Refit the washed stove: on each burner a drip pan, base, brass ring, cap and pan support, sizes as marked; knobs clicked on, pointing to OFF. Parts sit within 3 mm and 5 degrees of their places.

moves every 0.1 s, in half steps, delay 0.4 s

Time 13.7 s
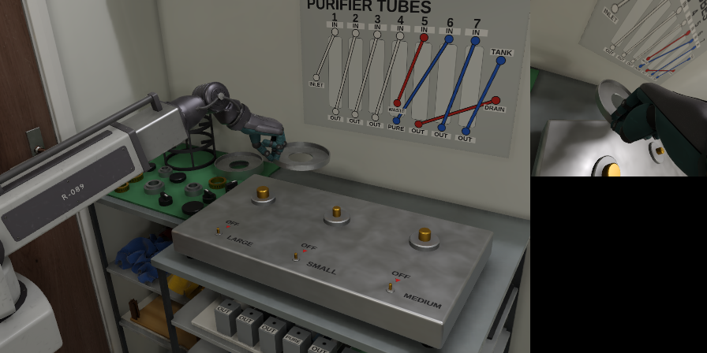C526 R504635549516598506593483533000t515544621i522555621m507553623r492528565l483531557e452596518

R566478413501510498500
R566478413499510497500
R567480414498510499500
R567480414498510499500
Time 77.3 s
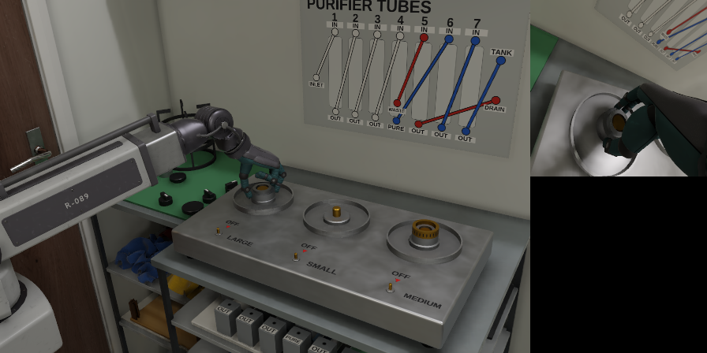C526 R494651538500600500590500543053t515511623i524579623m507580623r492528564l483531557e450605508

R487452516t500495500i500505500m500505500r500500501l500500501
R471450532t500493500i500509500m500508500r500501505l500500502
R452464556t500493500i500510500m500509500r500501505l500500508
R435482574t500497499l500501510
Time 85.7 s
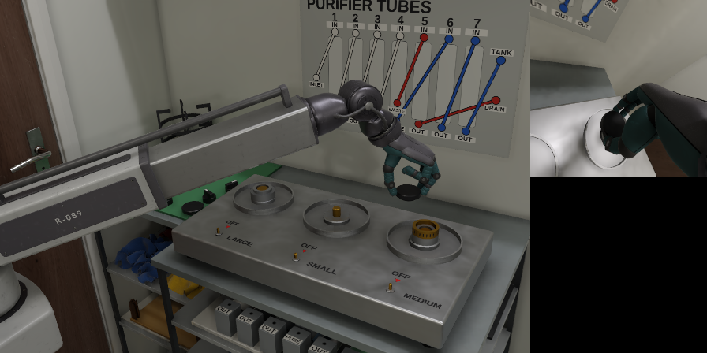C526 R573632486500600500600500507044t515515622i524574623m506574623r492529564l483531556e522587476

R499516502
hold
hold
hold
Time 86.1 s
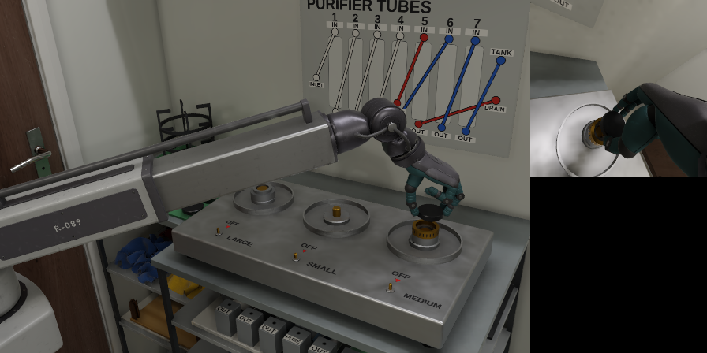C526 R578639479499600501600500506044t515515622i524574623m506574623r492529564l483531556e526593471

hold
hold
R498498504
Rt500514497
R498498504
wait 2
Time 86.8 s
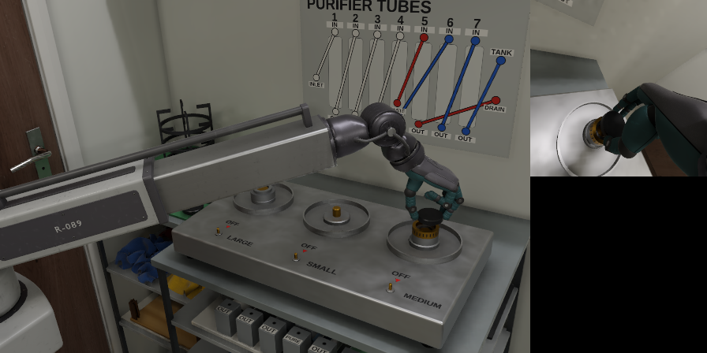C526 R578640479500600501600500506044t515515622i524574623m506574623r492529564l483531556e526593471

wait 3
R498504504
R495508504
R494510503
R494508503
R498508504
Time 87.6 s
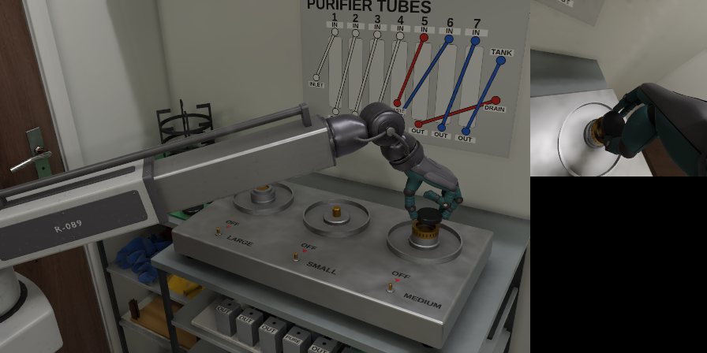C526 R578640480500600501600500506044t515515622i524574623m506574623r492529564l483531556e526594471

R502510501
R500508500
R499506502
R498506504
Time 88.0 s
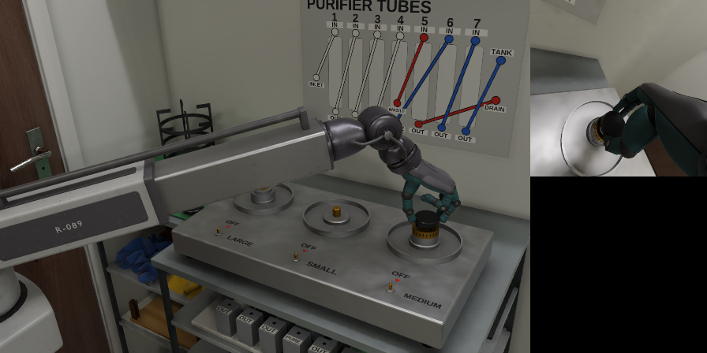C526 R577642480500600501600500506044t515515622i524574623m506574623r492529564l483531556e525596471

R498506504
hold
Rm501491497
hold
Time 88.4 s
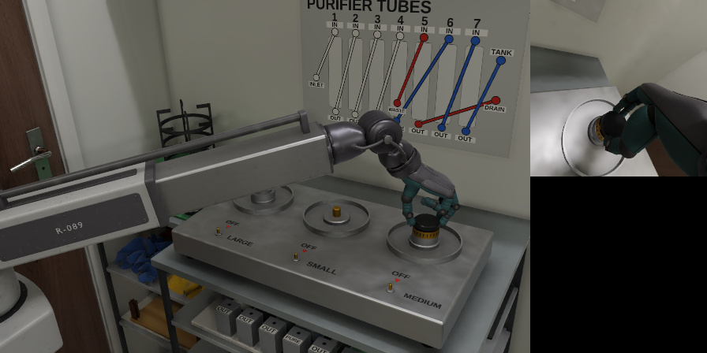C526 R577644480500600501600500506044t515515622i524574623m506574623r492529564l483531556e525597471

hold
Rt500515497
Rt500507499i499496500m500495499
R501498503t501500500i499500500m499500500r500500501
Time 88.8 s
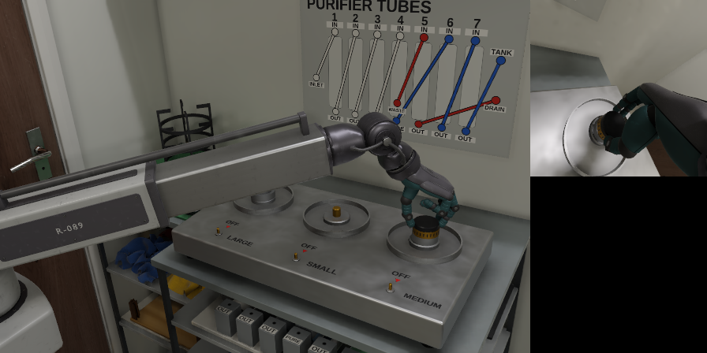C526 R577644480500600501600500506044t515515622i524574623m507574623r492529564l483531556e525598471

Rt500499500i500501500m500501500r500500499
Rr500500499
R499488502t500499500i500501500m500501500r500500499
R499470502t500499500i500501500m500501500
R484458512498496499500t500495500i500505500m500505500r500500501
R461456529498490499500t500493500i500510500m500510500r499501507l500500502
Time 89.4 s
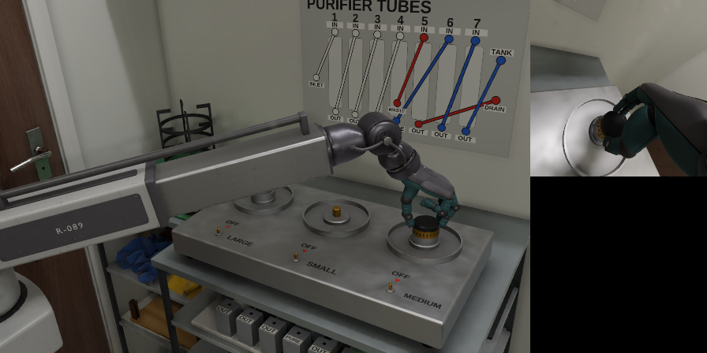C526 R577644480500600501600500506047t515513622i524575623m507575623r492529564l483531557e525597471

R440462547500484500500t500492500i500512500m500512500r499501506l500500505
R424474561500478500500t500491500i500512499m500512500l499500508
R415486565500476500500t500491499i500510498m500511499r500501507l500500510
R411494568502474501500t500494500r500501507l500501508
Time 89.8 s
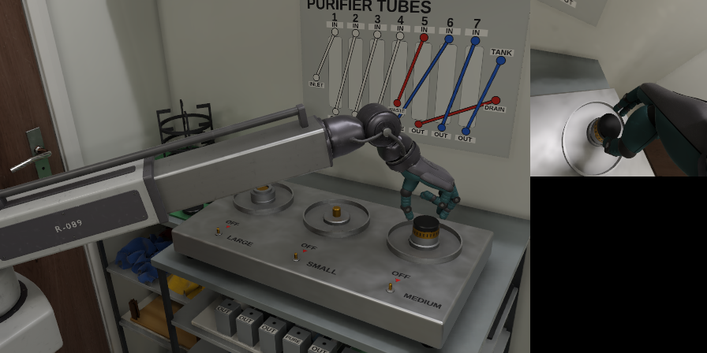C526 R575638482500600500600500508054t515510622i524579623m507579623r492529565l483531557e521591473

R412500566501474503500t500498500r500501504l500501506
R413504569499474502500t500501500r500501502
R413508569500474500500l500501502
R411510568502474501500
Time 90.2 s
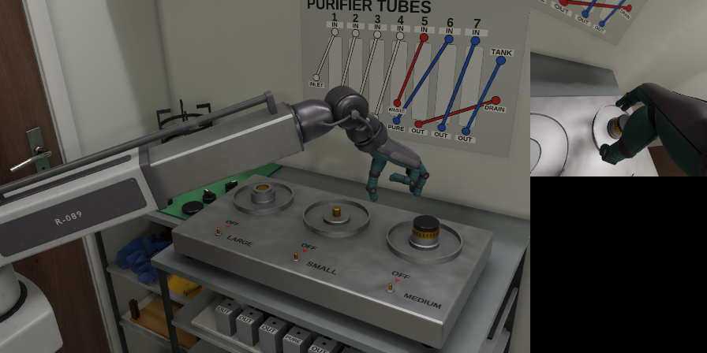C526 R558633494501600500597499523079t515499622i524593622m507594623r492530574l482531566e505588480

R412510566501474503500
R414510567499474502500
R414510567502476501500
R414510567502476501500
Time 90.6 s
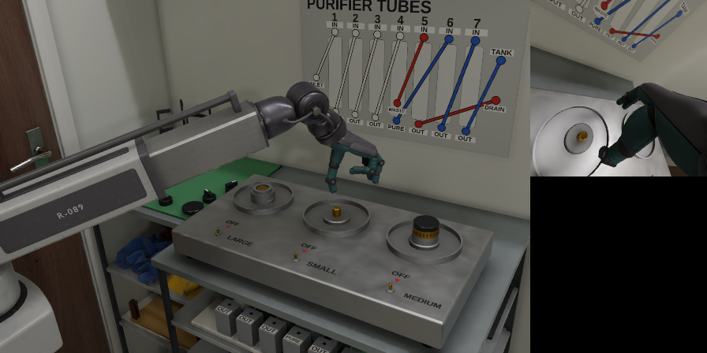C526 R539634509501600500591499542081t515499622i524595622m507596622r492531578l482532570e489590488

R414510567501474503500
R414510567499474502500
R414510567500474500500
R412510566502474501500
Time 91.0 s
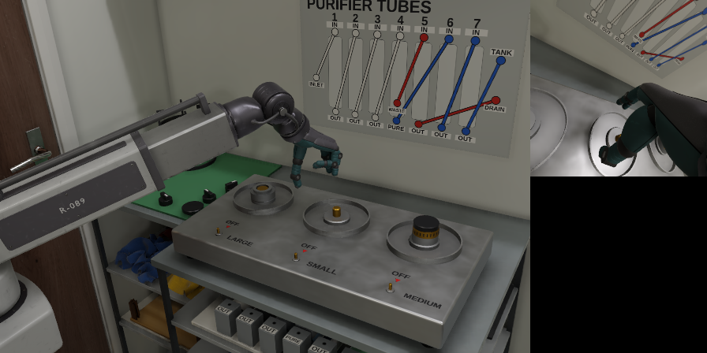C526 R520636523501600500582499558081t515499622i524595622m507596622r492532578l482532570e475592495

R413510564501474503500
R415510565501476503500l500500501
R415512565501476503500
R415512565500474500500
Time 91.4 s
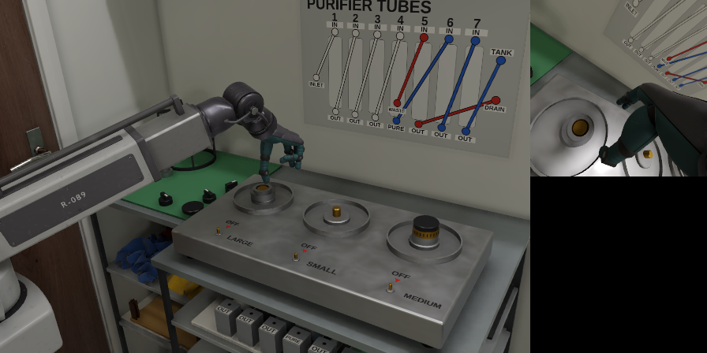C526 R501638537501600500569499573081t515499622i524595622m507596622r492532578l482532570e461594504

R414510567500474500500
R414510567501474503500
R415512565501474503500
R416512566502476501500
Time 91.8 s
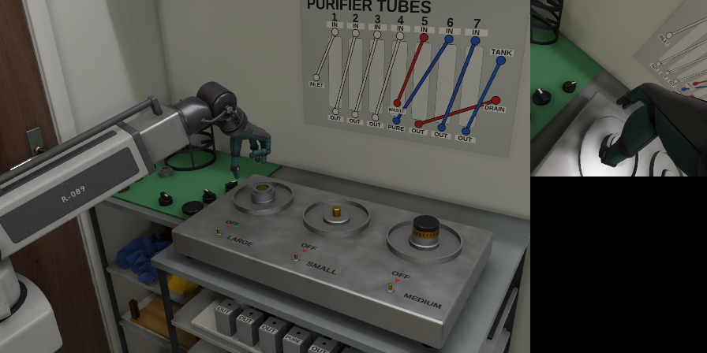C526 R482640551500600500554500584081t515499622i524595622m507596622r492531578l482532570e448596513

R414510567502476501500
R414510567501474503500
R415510565501474503500
R416510566500474500500
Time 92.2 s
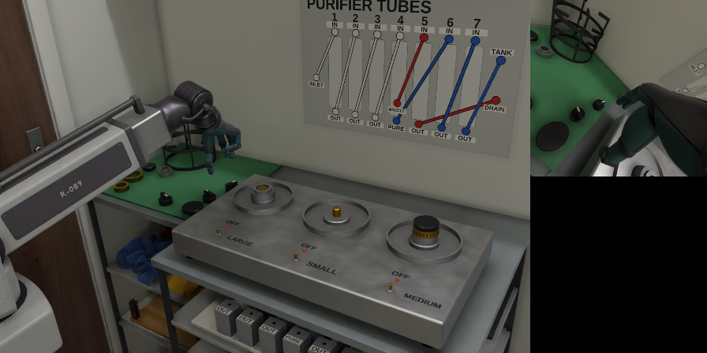C526 R460643567501600500535500594081t515499622i524595622m507596622r492531578l482532570e437598522

R416510566500476500500
R415512565501476503500
R415512565501474503500
R415514565502474501500
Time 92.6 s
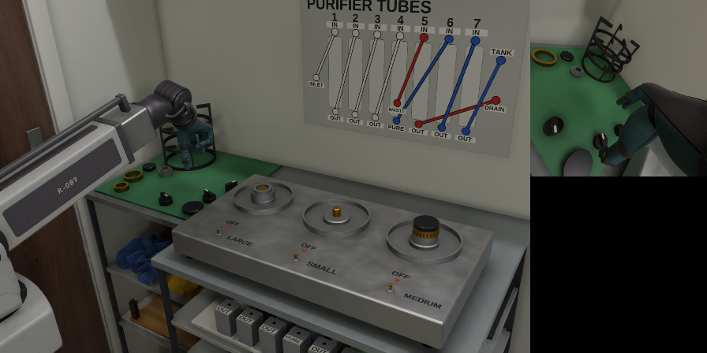C526 R443645580500600500519500598081t515499622i524595622m507596622r492531578l482532570e426599534

R416516566502476501500
R417516564501476503500
R417520564501474503500
R417526564502474501500
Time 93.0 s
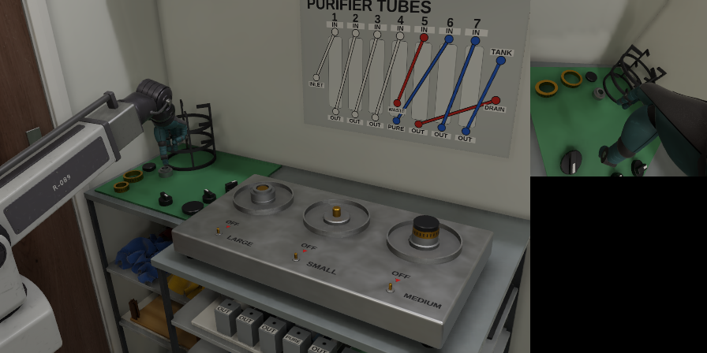C526 R424647594501600500500500600081t515499622i524595622m507596622r492531578l482532570e415601546

R425534559502478501500
R437544550502482501500
R456544535500486500500
R480536516
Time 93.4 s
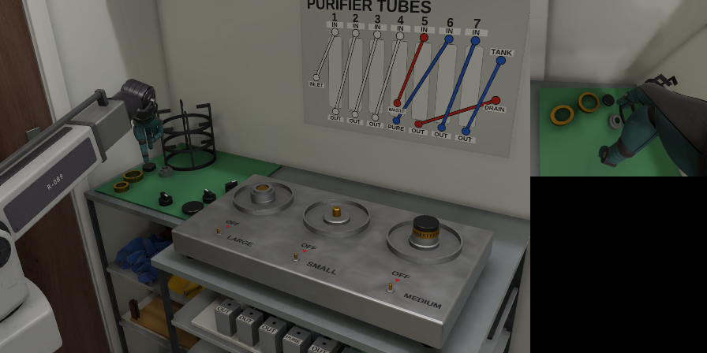C526 R406651608500600500481500598081t515499622i524595622m507596622r492531578l482532570e404605560

R498524504
R503512499501500503500
hold
hold
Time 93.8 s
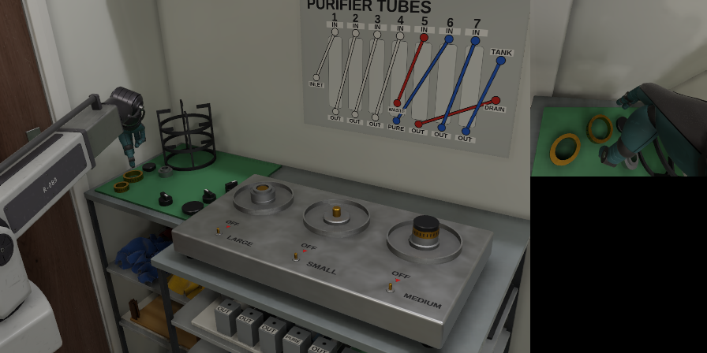C526 R393660618501600500469501595081t515499622i524595622m507596622r492531578l482532570e398612568

hold
hold
hold
hold
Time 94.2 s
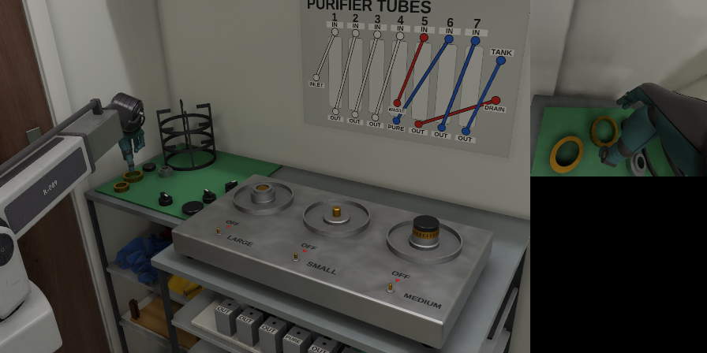C526 R393662618500600500469500595081t515499622i524595622m507596622r492531578l482532570e398614568

R505500498
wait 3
R504510497t500503500i500497501m499496501
R506522494t500507500i500494501m499492500
R505534496t500510500i500491501m500489500
R502540496t500511500i500489501m500489500
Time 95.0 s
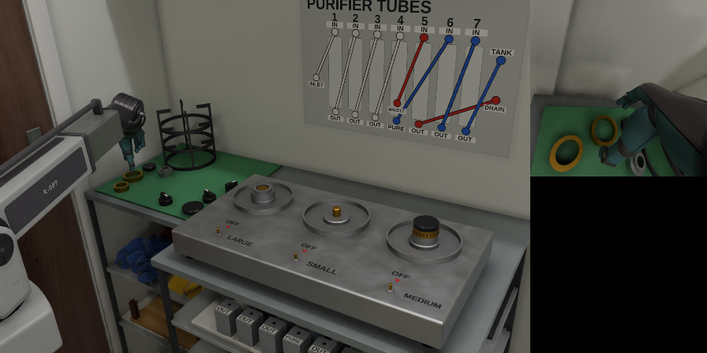C526 R393662617500600500469500595081t515499622i524595622m507596622r492531578l482532570e398614568

R501534498t500509500i500494500m500490500
R503520499t500507500i500495500m500495500
R503510499t500497500i500496500m500496500
Rt500498500i500499500m500498500
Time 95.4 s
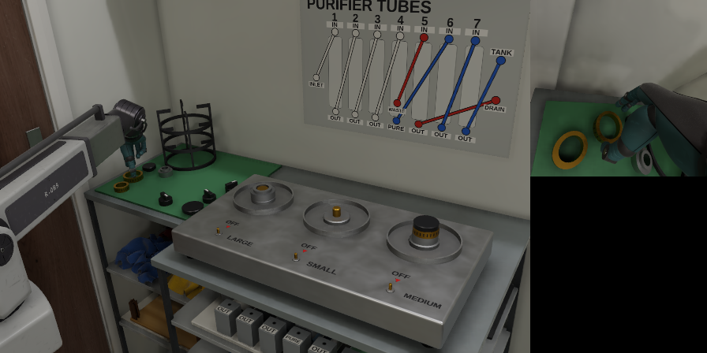C526 R393670617500600500469500595058t515510622i524584623m506583623r492531578l482532570e399619567

Rt500507499i499495500m500494499r500499497l501500498
Rt501516498i499492500m500491498r500499496l502499496
Rt501518498i499491500m500490498r500499496
Rt501518497i499487499m500487497r500499496l502499496
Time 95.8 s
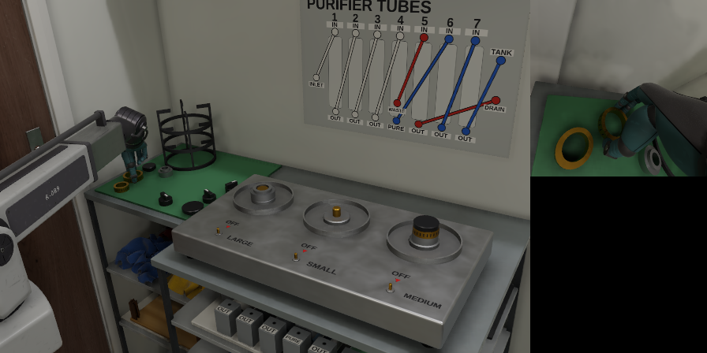C526 R394672617500600500469500595057t515509622i524581623m506580623r492531578l482532570e399622567

R502496501t501519497r500499496l501499496
R505482498500502500500r500499496l501499496
R511464492500504500500t501520496i499489499m500488498r500499496l501499496
R530450478500512500500r500499496l501500497
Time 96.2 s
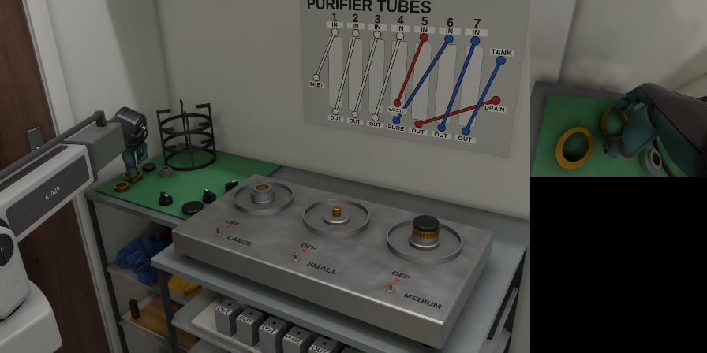C526 R394672616500600500469500595053t515512622i524580623m506579623r492530574l483531566e399622567

R552442462500520500500r500499496l501500497
R566446449500526500500r500499496
R577452442500530500500r500499496l500501498
R581458439500532500500
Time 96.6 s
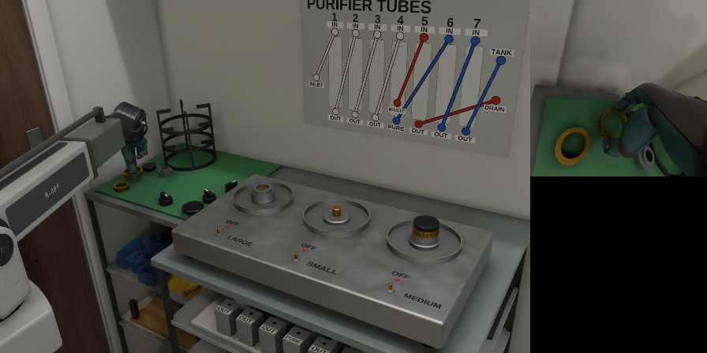C526 R396665614500600500473500596053t515512622i524580623m506579623r492529570l484530561e400616565

R584464438500532500500
R584468437500534500500r499501498l500501499
R584472437498534499500
R586472438498534499500
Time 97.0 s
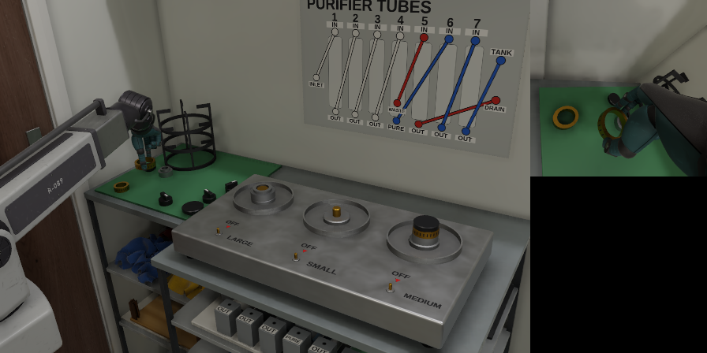C526 R412655602500600500494500600053t515512622i524580623m506579623r492528566l483530558e408608552

R587474436498534499500r500500498
R587474436498534499500
R587474436498534499500
R587476436498534499500
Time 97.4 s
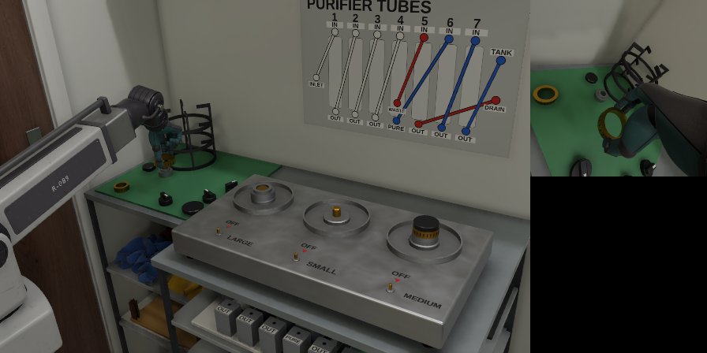C526 R430648589500600501519500598053t515512622i524580623m506579623r492529565l483531556e416603539

R586476438498534499500
R586478438498534499500
R587478436499534497500
R587478436499534497500
